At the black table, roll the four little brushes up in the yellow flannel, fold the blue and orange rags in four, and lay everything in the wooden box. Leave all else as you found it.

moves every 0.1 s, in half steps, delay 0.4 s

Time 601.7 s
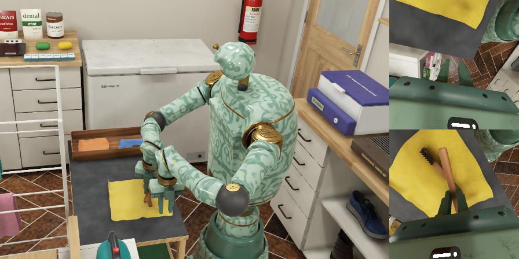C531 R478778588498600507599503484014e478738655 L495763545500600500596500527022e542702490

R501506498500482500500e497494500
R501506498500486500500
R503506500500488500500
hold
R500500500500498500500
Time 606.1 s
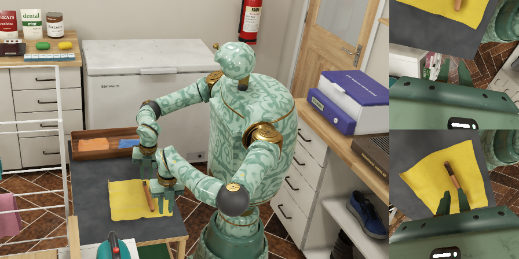C531 R473769602499600501600501500019e472732671 L495763545500600500596500527022e542702490

R479492561500528500500
R479494561500528500500
R478494563500528500500
R477494567501528498500
R476494569501530498500e519492560
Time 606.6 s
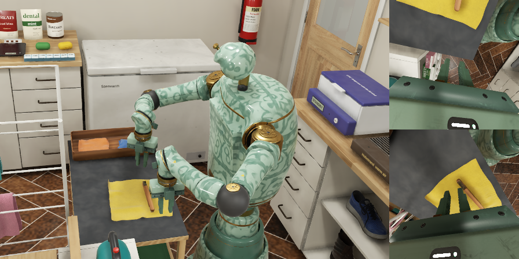C531 R467766619500600500597501474019e470727688 L495763545500600500596500527022e542702490

R476494569500530500500
R477496570502530501500
R478496568502530501500
R478496565500528500500
R479498561500528500500
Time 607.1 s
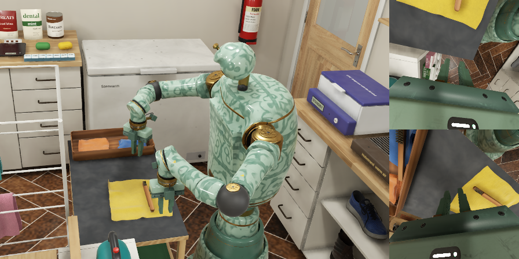C531 R461764636500600500586500449019e474724705 L495763545500600500596500527022e542702490

R481498555500526500500
R485500548501522498500
R486502544503520500500
R487506540502520501500
R488510538500520500500
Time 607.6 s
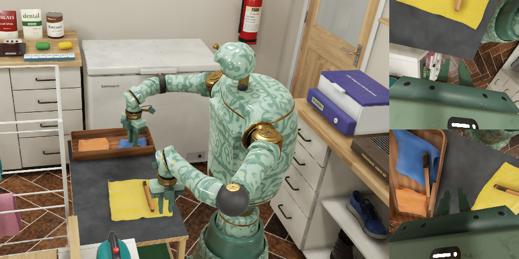C531 R455763654500600500569500428019e480721720 L495763545500600500596500527022e542702490

R491516537500518500500
R490520535500516500500
R492520529500514500500
R494520523500512500500
R497520515500508500500
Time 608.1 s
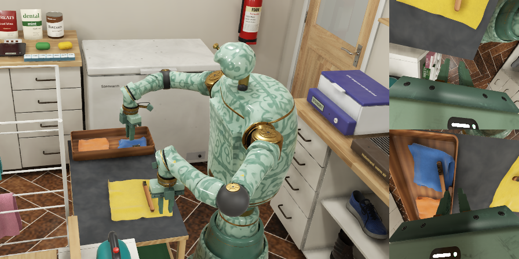C531 R451764665500600501554500416019e485719727 L495763545500600500596500527022e542702490

R499520509502506501500
R499520504
R500520503500502500500
R500520503500502500500
R500520503499502502500
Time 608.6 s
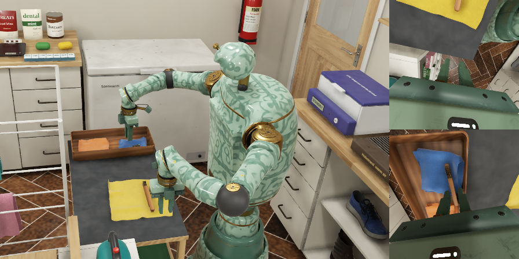C531 R448770673500600501542500409019e490721731 L495763545500600500596500527022e542702490

R502518501
R499514502500502500500
R500510500
R500506500
hold
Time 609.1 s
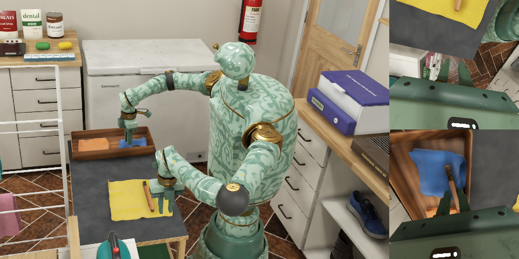C531 R448776673500600501540501409019e491722731 L495763545500600500596500527022e542702490

hold
hold
R502502501
R500508503
R500512503
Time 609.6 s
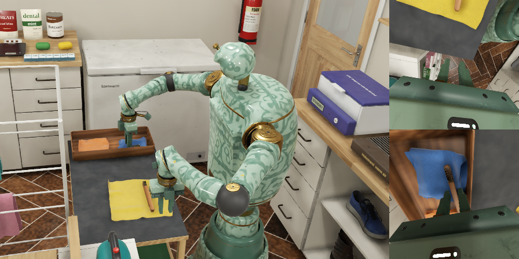C531 R448778674500600501540501408019e491724731 L495763545500600500596500527022e542702490

R500514503
R502514501
R500512500
R500512500
R500514500
R502512501
